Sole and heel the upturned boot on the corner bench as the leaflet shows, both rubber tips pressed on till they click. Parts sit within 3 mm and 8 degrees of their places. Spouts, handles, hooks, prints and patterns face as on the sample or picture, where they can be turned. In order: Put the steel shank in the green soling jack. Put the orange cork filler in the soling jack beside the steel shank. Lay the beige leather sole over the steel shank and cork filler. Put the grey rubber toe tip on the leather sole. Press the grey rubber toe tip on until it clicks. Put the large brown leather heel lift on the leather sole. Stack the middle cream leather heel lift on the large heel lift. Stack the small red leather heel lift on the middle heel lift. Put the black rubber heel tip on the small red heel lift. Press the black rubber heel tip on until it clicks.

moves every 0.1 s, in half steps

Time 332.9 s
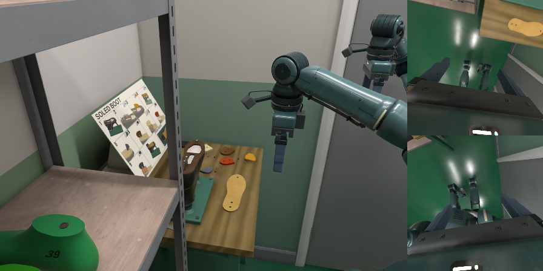C527 R625585468501600500528500596110e675565511 L546597408500600500528500596110e600567363

hold
B501499503
B504496510
B508492519
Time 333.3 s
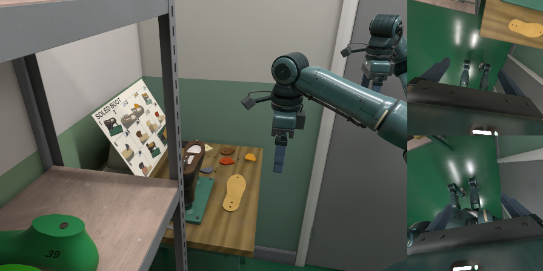C527 R623585468500600500526500597110e674565511 L545596407499600500526500597110e601567363

B512488530
B515484539
B519480548
B522477556
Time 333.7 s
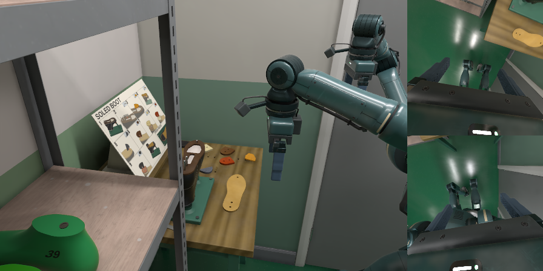C527 R610585469501600500514500599110e657565518 L540596399499600500514500599110e601567362

B525475563
B528473569
B530471574
B532469579
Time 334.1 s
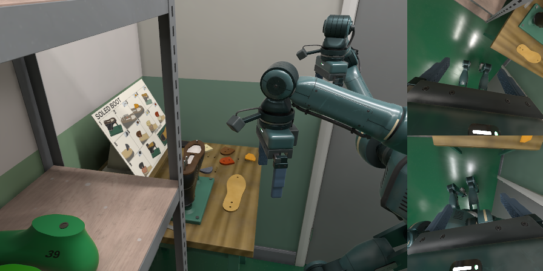C527 R588585467501600500493500600110e626565524 L534597384499600500493500600110e601567361

B533468581
B534468583
B534468583
B533469582
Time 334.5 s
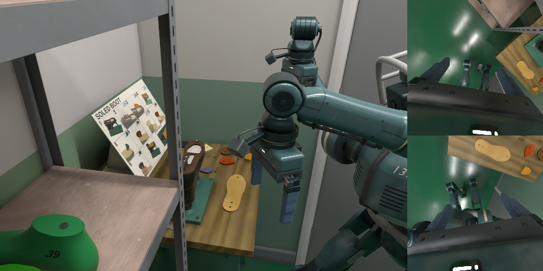C527 R564585459501600500469500595110e586565524 L532597366500600500469500595110e602567359

B532470579
B530471575
B528472570
B526474565
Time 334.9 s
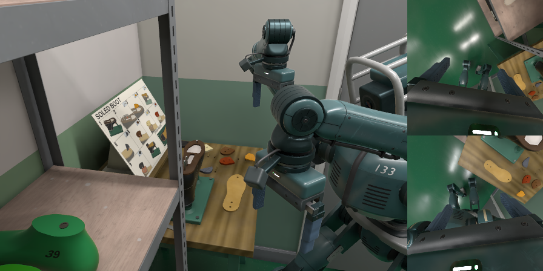C527 R544585447501600500449500586110e552565515 L533597349500600500449500586110e604567358

B523477558
B520480550
B516483541
B512487532
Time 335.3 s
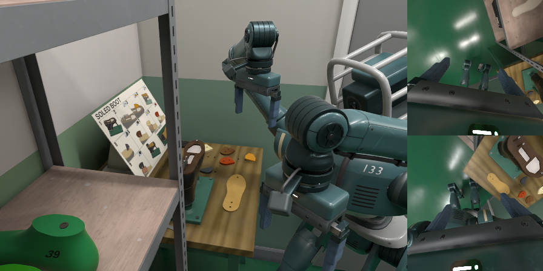C527 R533585437501600501437500578110e529565504 L536597338500600500437500578110e605567357

B508491522
B505495513
hold
hold
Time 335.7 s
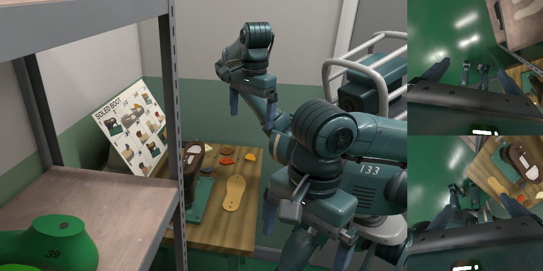C527 R531585435501600500435500576110e523565501 L537597336500600500435500576110e605567357

hold
hold
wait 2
L500496500
R500502500e497494503 L500490500e500490500
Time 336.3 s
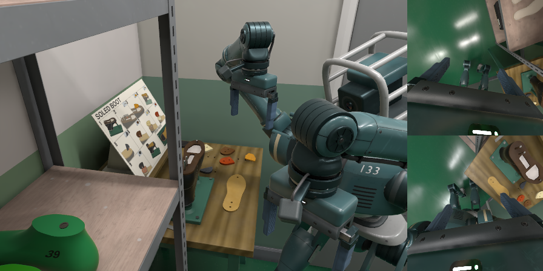C527 R531585435500600500435500576110e523565501 L537596336500600500435500576110e605567357

Re495488506 L500484500e501480498
Re492484506 L500478500e501474498
Re491484508 L500474500e500472500
Re491480508 L500470500e500468500
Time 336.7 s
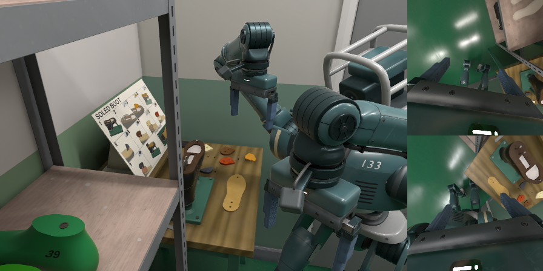C527 R531585435500600500435500576110e522562502 L537592336500600500435500576110e605562357

Re492478509 L500464500e500464500
Re490476510 L500462500e500462500
Re490474510 L500460500e500460500
Re490474510 L500458500e500458500
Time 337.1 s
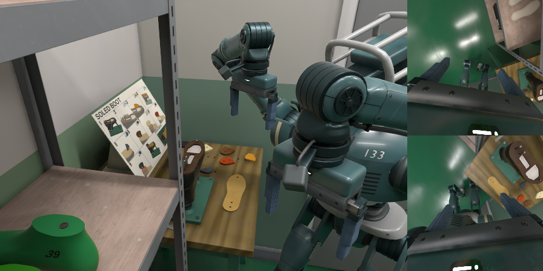C527 R531585435500600501435500576110e520557504 L537584336500600500435500576110e605554357

Re490472510 L500456500e500458500
R498500499e489472507 L500456500e500458500
Re489472507 L500458500e500458500
Re489472507 L500458500e500458500
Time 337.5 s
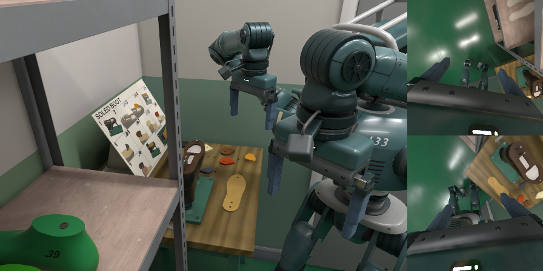C527 R531585435500600500435500576110e518551506 L537574336500600500435500576110e605545357

Re492472506 L500460500e500458500
Re492472506 L500462500e501458498
Re492474504 L500466500e501462498
Re493478502 L500470500e501468498
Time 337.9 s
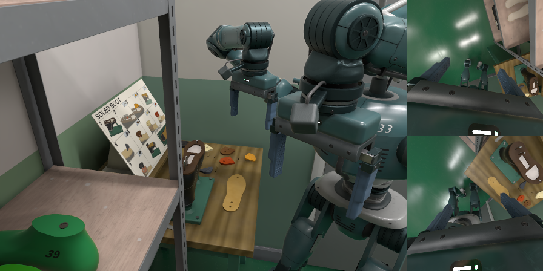C527 R531585435500600501435500576110e516545507 L537566336500600500435500576110e605536357

R500498500e495484503 L500476500e500474500
Re496486502 L500480500e500480500
L500484500e500486500
L500490500e500492500
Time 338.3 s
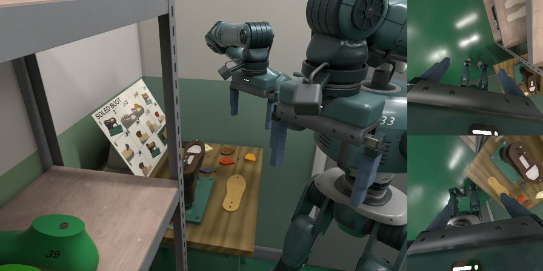C527 R531585435501600500435500576110e515542507 L537562336500600499435500576110e605532357

hold
hold
R489510501500500500460
R472524503500500500460
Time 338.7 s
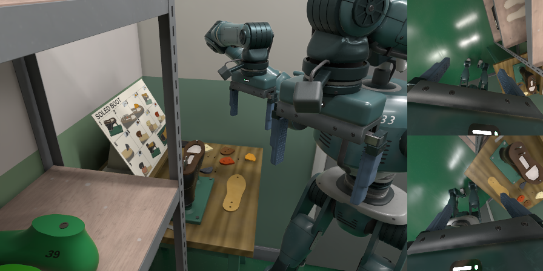C527 R530586435500600500435500576110e514543507 L537561336500600500435500576110e605532357

R450544508500502500460
R429558511500504500460
R415568515500504500460
R408570515500506500460e485548524
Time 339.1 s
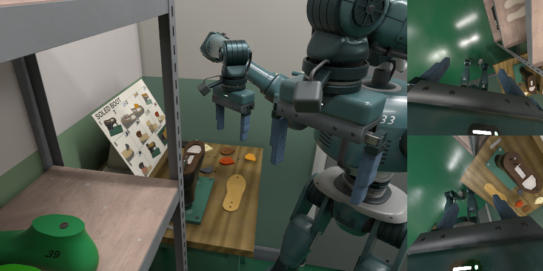C527 R517598437501600501436500577074e510552511 L537561336500600500435500576110e605532357

R402570515499508502461e491542521
R402568515499508502500
R401570517499508502500
R402570515502510501500e483546502
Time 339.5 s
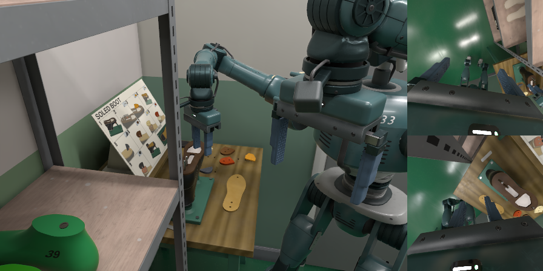C527 R496613441501600500441501581038e508561515 L537561336500600500435500576110e605532357

R406576513502514501500
R410582512499518502500e484542492
R421592510499526502500
R431600508499534502500 L500500500
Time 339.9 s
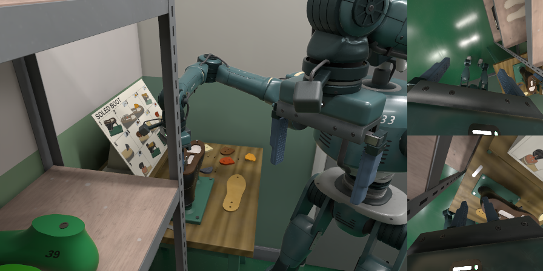C527 R478631444501600501452500588035e504570513 L537561336500600499435500576110e605532357

R445606504499540502500
R457612501499546502500e484538479
R467614499499550502500
R473614498499550502500
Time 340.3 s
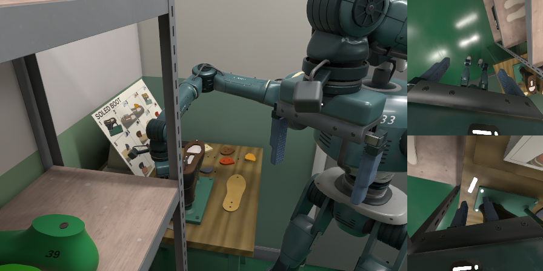C527 R468654445501600501482500598035e501577509 L537561336500600499435500576110e605531357

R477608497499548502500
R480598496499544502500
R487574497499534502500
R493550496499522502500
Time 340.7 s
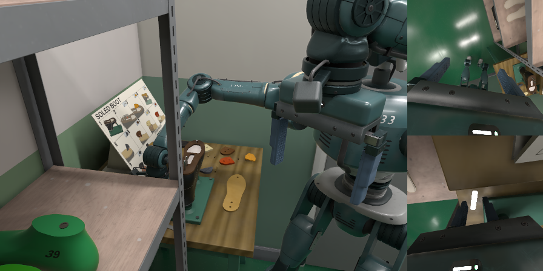C527 R464675445500600501513499599035e498584502 L537561336500600500435500576110e605531357

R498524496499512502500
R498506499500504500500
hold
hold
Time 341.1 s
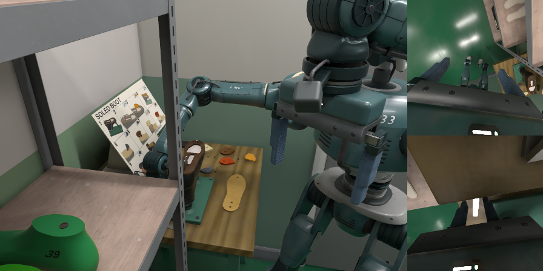C527 R464678445500600500518500598035e498586501 L537561336500600500435500576110e605531357

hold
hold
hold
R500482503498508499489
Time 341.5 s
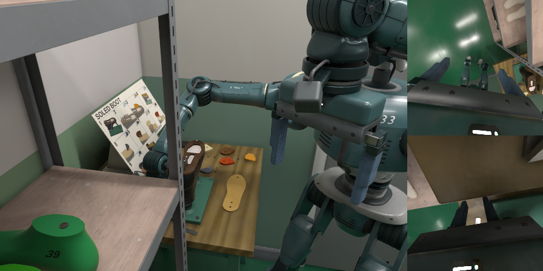C527 R464678445500600500518500598035e498585501 L537561336500600500435500576110e605532357

R496460507500518497500
R493432512499530494500
R489410514496540492500
R491392514493554489500
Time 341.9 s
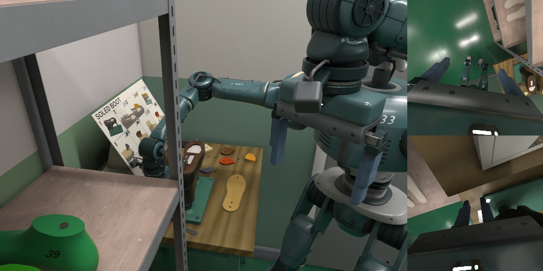C527 R462664447503600498538500593024e499582506 L537561336500600500435500576110e605532357

R497388510493566486500
R509402502492578488500
R520424491489586488500
R532448483488588490500e519492537
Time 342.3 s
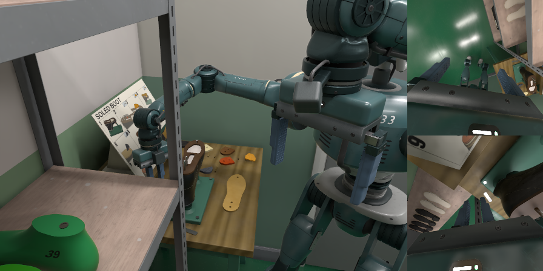C527 R464644447508599488581501559024e503578514 L537561336500600500435500576110e605532357

R538466476486590491500e521496538
R541482472485590496500e521506538
R543492470484592497500e520508535
R542494467484592500500
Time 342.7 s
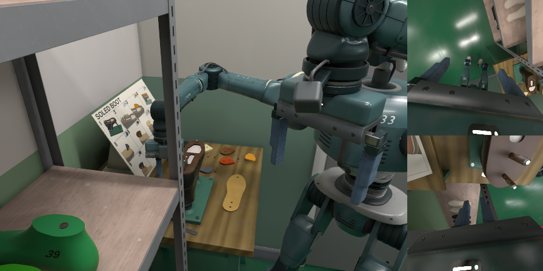C527 R472639441499597475600501498024e507579522 L537561336500600500435500576110e605532357

R541492469483590502500
R540494473483588504500
R539498475486588507500
R533506478488586508500
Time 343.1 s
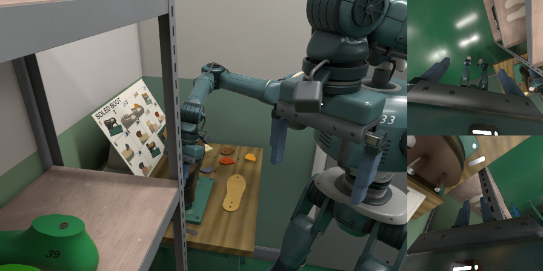C527 R481638435477593473578501438024e509579524 L537561336500600500435500576110e605532357

R530516483488584511500e476502462
R525534489489586514500e468516445
R521554494492588516500e457524426
R510578500493588521500e455530401
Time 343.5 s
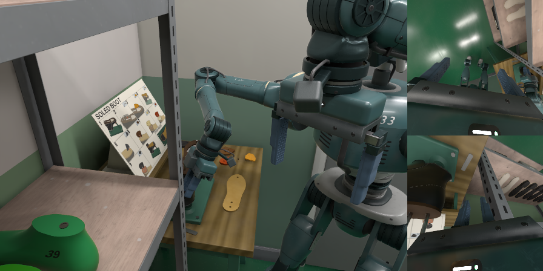C527 R486645433454588488527501404024e502582513 L537561336500600499435500576110e605532357

R502600507495584525500e461540390 Le500498500
R497612513498576524500e471550388
R497610516502568523500e482556389
R499588514504552517500
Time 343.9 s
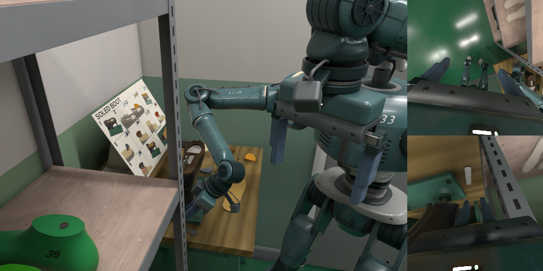C527 R486667435441578518472501404024e495592489 L537561336500600499435500576110e605531357

R500562510504536511500
R499532504501520506500
hold
R500500500
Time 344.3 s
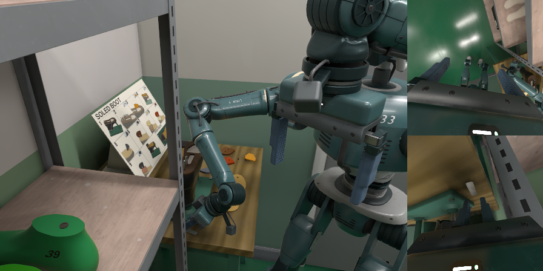C527 R486675436440575530456500410024e496598482 L537561336500600500435500576110e605531357

R500498500500500500500
hold
R500500500
R503502500
R507504498
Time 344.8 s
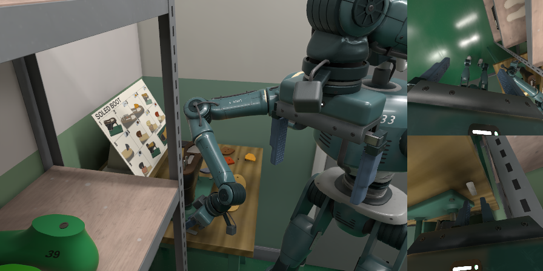C527 R487675436440575530456500410024e496598482 L537561336500600500435500576110e605531357

R508506496
R508506496
R508506496
R508508496
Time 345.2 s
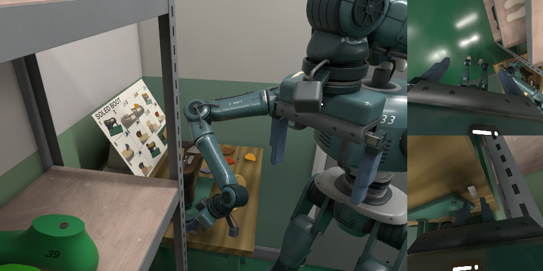C527 R489677436440575530456500410024e496599480 L537561336500600500435500576110e605531357

R508510496
R506510499
R503510500
R500512500
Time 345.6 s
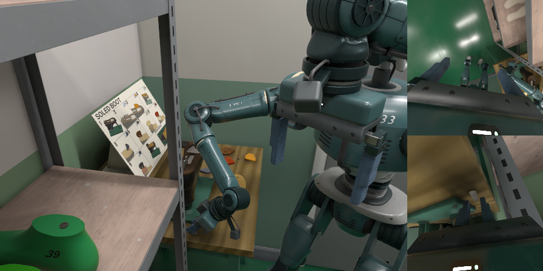C527 R490679435440575530456500410024e496600479 L537561336500600500435500576110e605531357

R500512500
R500512500
R500512500
R500512500
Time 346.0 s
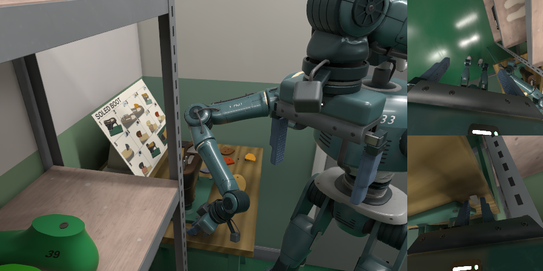C527 R490681435440575530456500410024e496602479 L537561336500600500435500576110e605531357

R500510500
R500510500
R500512500
R500500500
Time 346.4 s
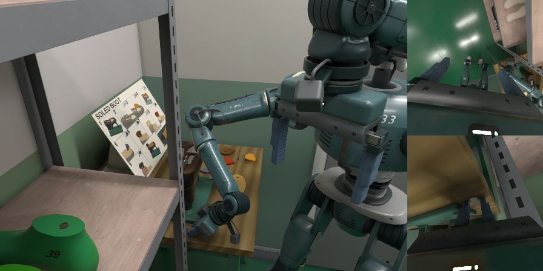C527 R490682435440574530456500410024e496603478 L538561336500600500435500576110e605531357

hold
hold
hold
hold
hold
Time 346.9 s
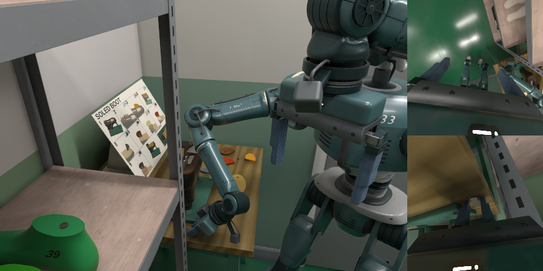C527 R490682435440575530456500410024e496603478 L537561336500600500435500576110e605531357

R500500500500500500487
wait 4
R500500500500500500496
hold
hold
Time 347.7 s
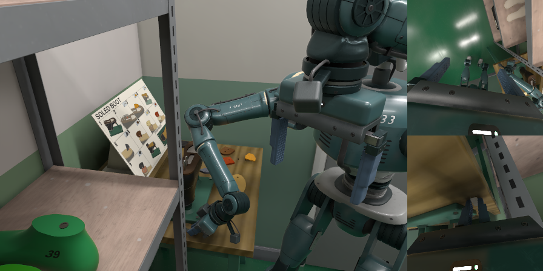C527 R490682435440575530456500410014e496603478 L537561336500600500435500576110e605531357

R510498498500492500500
R522498495500482500500
R535498492500474500500
R542500490500468500500
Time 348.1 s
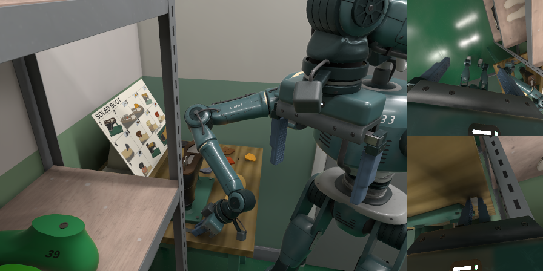C527 R494682434437575523466500406014e496603479 L537561336500600500435500576110e605531357

R546500488500464500500
R546500488500464500500
R539500491500470500500
R529502493500478500511
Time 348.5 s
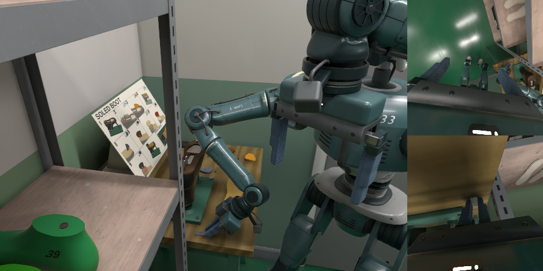C527 R503682432434575506491500400014e497603478 L537561336500600500435500576110e605531357

R515502497500488500500e500496490
R504502498e499496494
hold
hold
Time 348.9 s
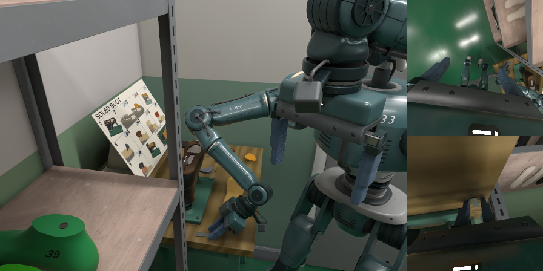C527 R505682432434575503496500400025e497603477 L537561336500600500435500576110e605531357

hold
R500486500500500500503
R500474500500500497500
R499470502500500484500
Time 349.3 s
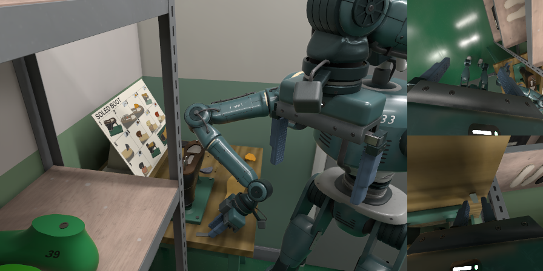C527 R505679432435576503496500400028e496602478 L537561336500600500435500576110e605531357

R496474502500500469500
R496482502498502449500
R496492502497502435500
R492498501495502434500
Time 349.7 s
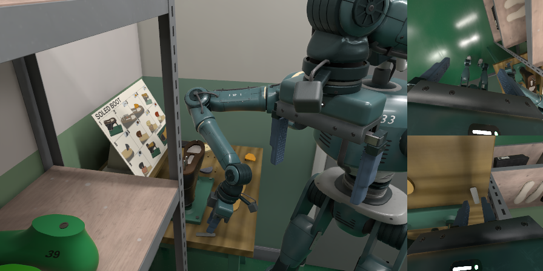C527 R504676432469595502495500400028e496593493 L537561336500600500435500576110e605531357

R490500500494502438500
R488504498495502452500
R488508498497502469500
R494508501498500483500
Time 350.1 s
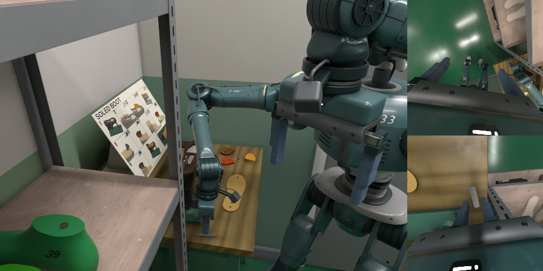C527 R501677432499600499493499400028e498591501 L537561336500600500435500576110e605531357

Re500496497
hold
hold
hold
R499506502503500500500
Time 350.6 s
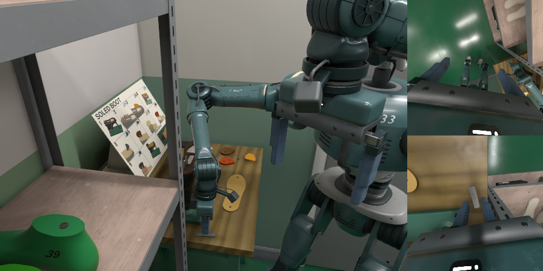C527 R501677432500600499493499400028e498590501 L537561336500600500435500576110e605531357

R499510502
R500512500503500500500
R500512500
R500512500
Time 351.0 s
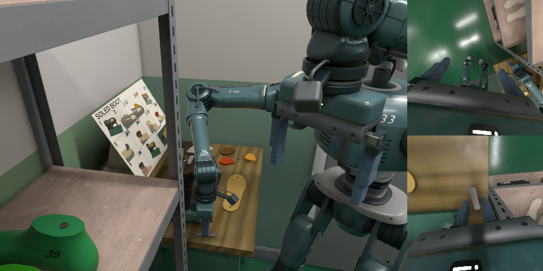C527 R501679432500600501493501400028e497591499 L537561336500600500435500576110e605531357

R500512500
R500512500
R500512500
R500512500
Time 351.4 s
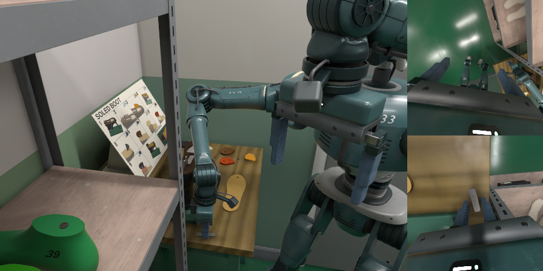C527 R501682432500600501493501400028e497593498 L537561336500600500435500576110e605531357

R500512500
R500512500
R500510500
R500510500
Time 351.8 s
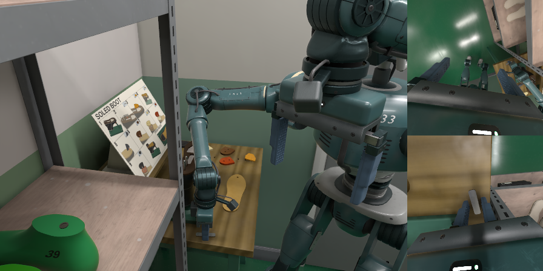C527 R501684432500600501493501400028e497593498 L537561336500600500435500576110e605531357

R500500500
hold
hold
hold
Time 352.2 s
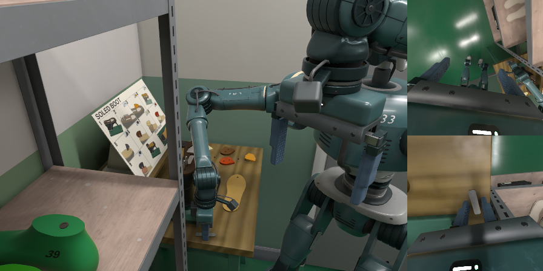C527 R501684432500600501493501400028e497594498 L537561336500600500435500576110e605531357

hold
hold
R500500500500500500472
hold
hold
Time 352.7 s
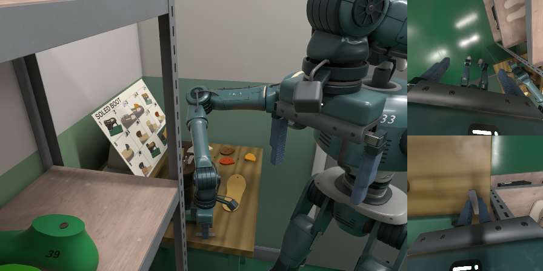C527 R501684432500600501493501400014e497594498 L537561336500600500435500576110e605531357

hold
hold
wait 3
R500484500
R500466503500496500500
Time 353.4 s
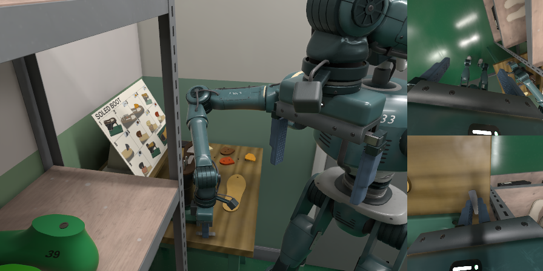C527 R501682432500600501493501400014e497593498 L537561336500600500435500576110e605531357

R505438509500488500500
R509416518500478500500
R514398527500466500500
R518388535501456498500
